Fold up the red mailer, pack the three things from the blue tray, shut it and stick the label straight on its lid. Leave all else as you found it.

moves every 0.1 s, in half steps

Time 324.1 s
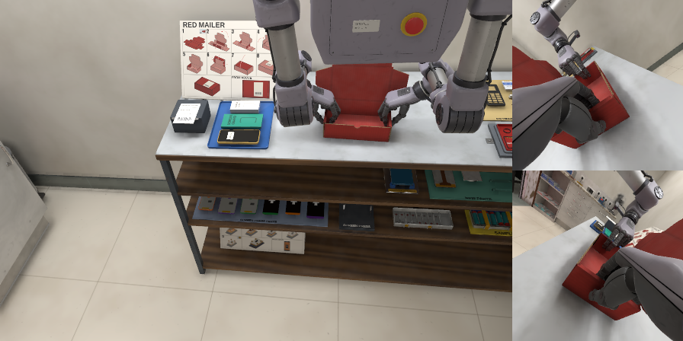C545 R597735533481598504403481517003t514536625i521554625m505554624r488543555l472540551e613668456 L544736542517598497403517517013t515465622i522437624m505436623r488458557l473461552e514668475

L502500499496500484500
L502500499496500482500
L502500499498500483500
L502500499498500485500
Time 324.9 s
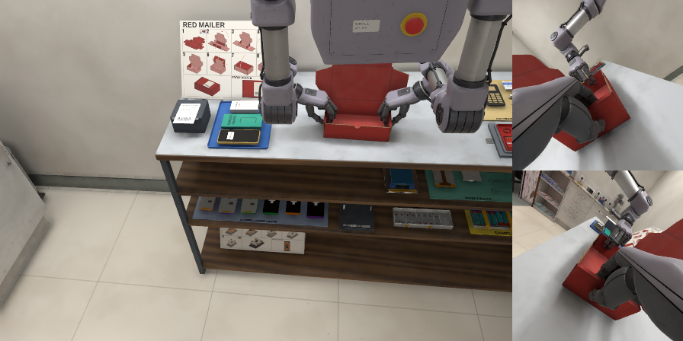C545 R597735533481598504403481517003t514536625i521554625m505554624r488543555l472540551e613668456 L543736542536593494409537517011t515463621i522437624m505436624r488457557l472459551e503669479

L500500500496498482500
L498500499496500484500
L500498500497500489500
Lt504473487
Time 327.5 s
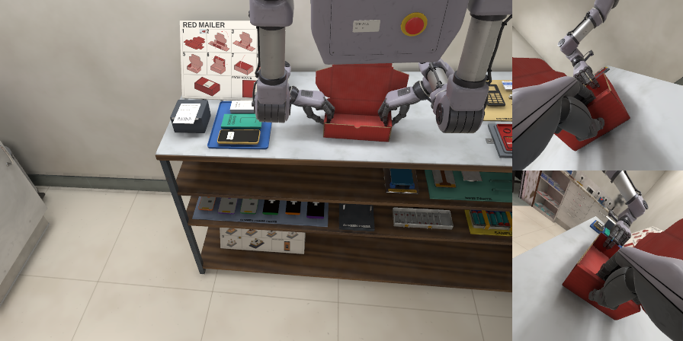C545 R597735533481598504403481517003t514536625i521554625m505554623r488543555l472540551e613668456 L543736542544589492412545515005t514459622i522440624m505439623r488457557l472459551e499669481

L496500501
L496500501501500502500
L496498501500500506500
L496498499500500508500
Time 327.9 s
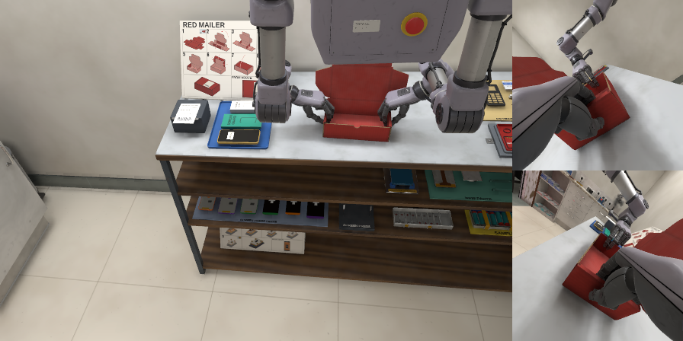C545 R597735533481598504403481517003t515536625i521554625m505554624r488543555l472540551e613668456 L542736542541591493411542515004t514458621i522440624m505439623r488458556l472459551e499669480

L498500499502500509500
L498500499502500509500
L498500499500500508500
L498500499500500506500
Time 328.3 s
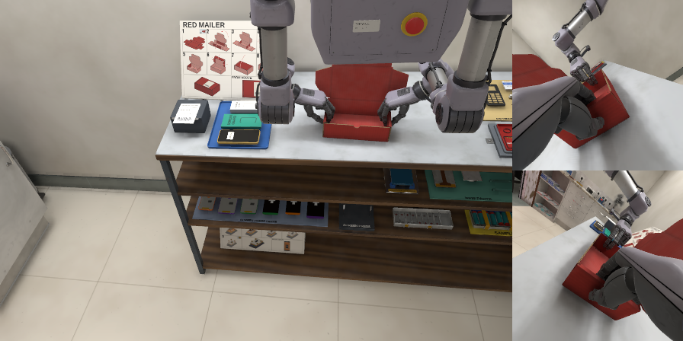C545 R596735533481598504403481517003t515536625i521554625m505554624r488543555l472540551e613668456 L542736542536593494408537516004t514458621i522439624m505438624r488458555l472459551e501669479

hold
Lt504474487i499517493m500516493r500499500
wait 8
Rm500484490
hold
hold
hold
hold
L502500499500502508500
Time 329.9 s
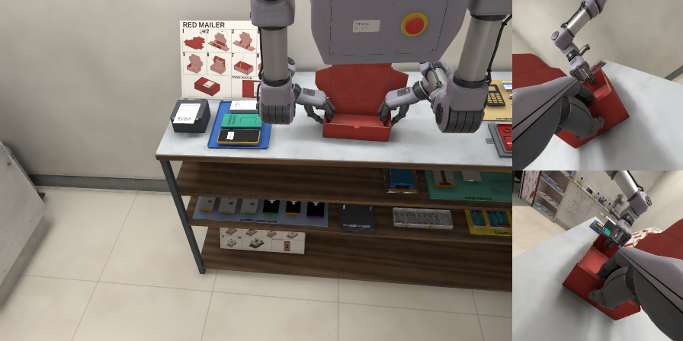C545 R596735533481598504403480517003t515536625i521554625m505554624r488543555l472540551e613668456 L542736542535593494408536516004t514458622i522439624m505439624r488457555l472459551e502669479

L505500497502502515500
L507500496503500519500
L509502496503500519500t505471485i498520492m500518491
L509504496502500515500
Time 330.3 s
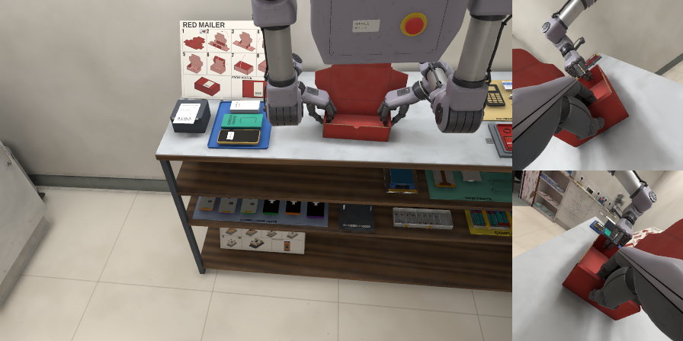C545 R596735533481598504403481517003t515536625i521554625m505554624r488543555l472540551e613668456 L542736542524597497404524517004t514459622i522441624m505440624r488457554l472459551e508669476

L508506494501500513500t505469484
L506510491
L507516489t506467482i499517492m500515492
L506520487
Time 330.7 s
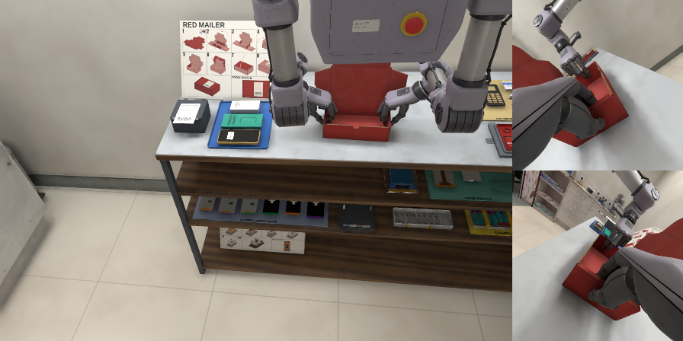C545 R596735533481598504403481517003t515536625i521554625m505554624r488543555l472540551e613668456 L543736542519598498403519517004t514461623i521442624m505441623r488457554l472459551e511668475

L507524483t507465480i499515494
L507528481
L508532479t505472486i499512495m500511494
L510532478t501491497i500504498m500504498r500500501
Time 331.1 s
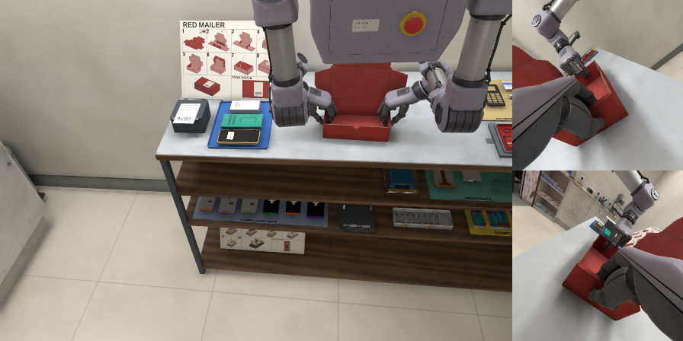C545 R596735533481598504403481517003t515536625i521554625m505554624r488543555l472540551e613668456 L543737542519598499403519517003t514460623i521442624m505441624r488457555l472459551e511668474

L510534478t500501501i500500499m500501500r500500499
Lt500501500m500499500
L506534477t500499499i500499500r500500501
L504534476t500498499i500498501m500498500r500500501
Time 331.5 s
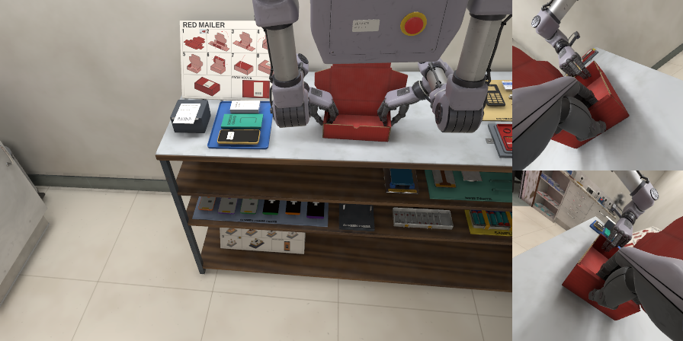C545 R596735533481598504403481517003t515536625i521554625m505554624r488543555l472540551e613668456 L544737542520598501403519517010t513466624i521442623m505440623r488457552l472459551e511668473

Li500498501m500498500
L502536478t501496499i500499500m500499500r500500502
L500536477t501495498i500501500m500501500
Lt501494498i500502500m500502500
L500534477t501493498
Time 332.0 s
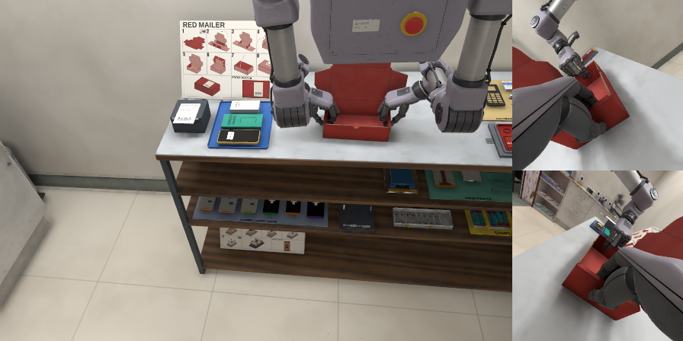C545 R596735533481598504403481517003t515536625i521554625m505554624r488543555l472540551e613668456 L544737542520598501403519517011t513467624i521441624m505440623r488458552l472459551e512668473

L499528481t501492498r500500503
L500520485
L499512489t502491498r500500503
L500506494r500499504
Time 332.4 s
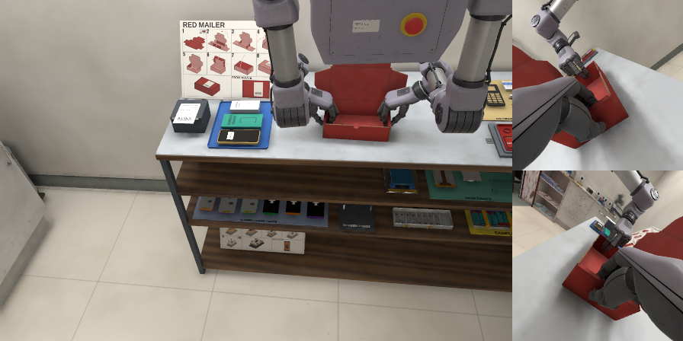C545 R596735533481598504403481517003t515536625i521554625m505554624r488543555l472540551e613668456 L544737542519598499403519517009t513465623i521442624m505441623r488457554l472459551e512668474

L501498498t502491497
L502494501
L501490504t502492497
L501492504r500500501
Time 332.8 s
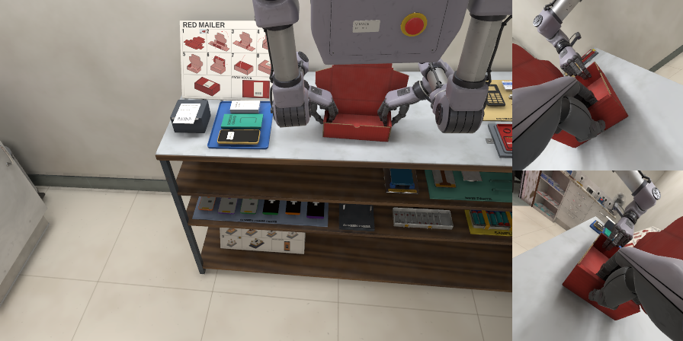C545 R596735533481598504403481517003t515536625i521554625m505554624r488543555l472540551e613668456 L543735542519598497403519517007t514463623i521442624m505441624r488456557l472459551e511668475

hold
Lt502493498
L502500501r500500499
hold
Li500501500
Lt501492497i500502499r500501499
Lr500501498
hold
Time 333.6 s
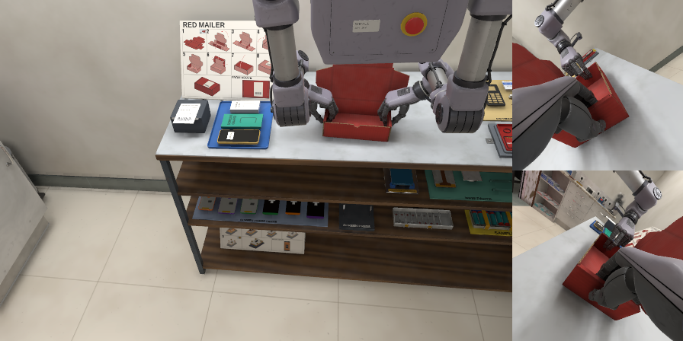C545 R596735533481598504403481517003t515536625i521554625m505554624r488543555l472540551e613668456 L543735542519598497403519517007t515464623i521442624m505441624r488457555l472459551e511668475

Lt501491497r500501498
Lr500501497
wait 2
Lt501490497
hold
Rt505533485i498477488m500487493 Lt500490496i500501500
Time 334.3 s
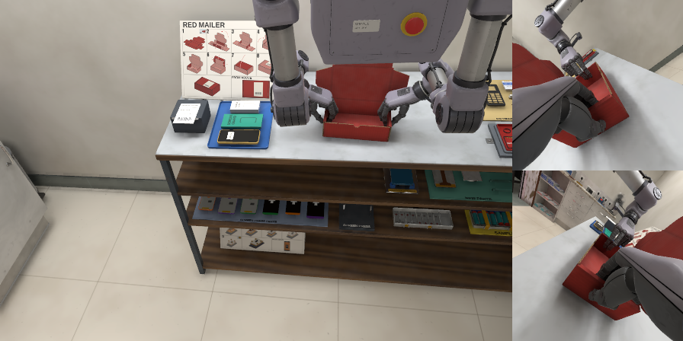C545 R596735533481598504403481517003t515536625i521554625m505554624r488543555l472540551e613668456 L543735542519598497403519517007t515464623i521442624m505441624r488458553l472459551e512668475

Rt502515495i499490496m500494497 Lt500495497i500496500m500496500r500501500l500501502
Rt500499500i500501500m500500499 Lt501499498i501493501m500495501r500501504l501502505
Rm500501500 Lt501501499i501493501m500495501r500502510l501502506
Lt501503500m500497501r500502509l500502505
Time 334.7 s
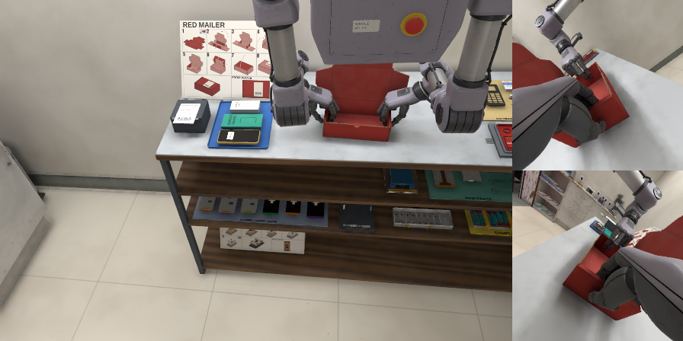C545 R596736533481598504403480517008t514533625i521556625m505556624r488543555l472540551e613668456 L543735542519598497403519517015t515465622i522435624m505436624r489460560l473462557e511668475

Rt501500500i500501500m500501500 Lt501504502i500498501m500498501r500500509l500501503
Rt501499500i500502500m500502500 Lt501505502r500500505
Rt501495499i501507499m500507500r500499502l500499502 Lt500505502l500500501
Rt500492499i501511499m500512501r500499505l500499504 Ll500500501
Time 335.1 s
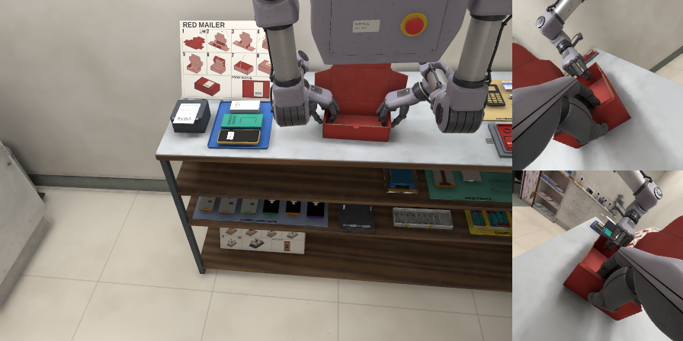C545 R596736533481598504403480517015t515531624i522560625m505561624r488542556l472539552e613668456 L544735542519598497403519517022t515471624i522434625m505434625r489460566l473462559e512668475

Rt500494499i501509500m500509501r500499505l501498505
Rt500498500i500504501m500503501r500499505l500498505 Lt500501500
Rr500499505l500499504 Lt500501500
R500498500t500499500i500501500m500501500r500499505l500500503 L500498500t500501500i500499500m500499500
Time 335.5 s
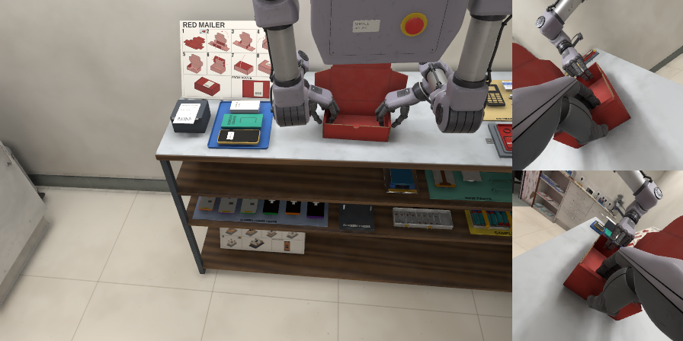C545 R596736533481598504403480517025t515527624i522567625m505567625r489541563l473538558e613668456 L543735542519598497403519517023t515472624i522434625m505434625r489460566l473462559e512668475

R500476500t500497500i500503500m500503500 L500478500t500504500i500496500m500496500
R500448500t500499500i500501500m500501500l500500501 L500452500t500501500i500499500m500499500
R505430497500502500500t500496500i500503500m500504500 L496430499t500504500i500497500m500497500
R510424494498506499500t500494500i501506500m500506500 L488416497t500506500i501494500m500494500
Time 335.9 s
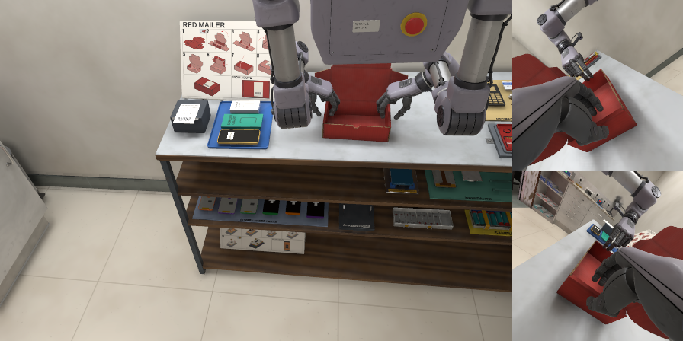C545 R597725532481598504404480518032t515524624i523570625m505570625r489540566l473538559e613668454 L543724542519598497403519517030t515475624i522431625m505431625r489460566l473462559e512668473

R517440492498516499500t500490500i501509500m500510500 L468422489499496502500t500509500i501491500m500491500
R521466491496528499500t500489500i501511500m500510500 L440438484498488506500t500509500i501491500m500491500
R524486488496536499500t500490500i501510500m500510500 L423450478500484508500
R526492488496538499500 L415454477500484508500
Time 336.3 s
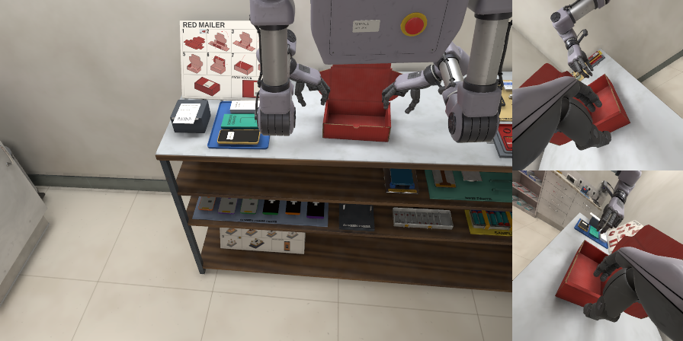C545 R602718530483598505409482538057t515511624i524583625m505583625r489540566l473538559e617666445 L530710539514599499401514508049t515485624i523421625m505421625r489460566l473462559e501668466

R530494487496538499500 L415454477500486506500
R530494487496538499500 L416456480500486506500
R530494487497538497500 L442470485499490504500
R530494487497536497500 L477488492
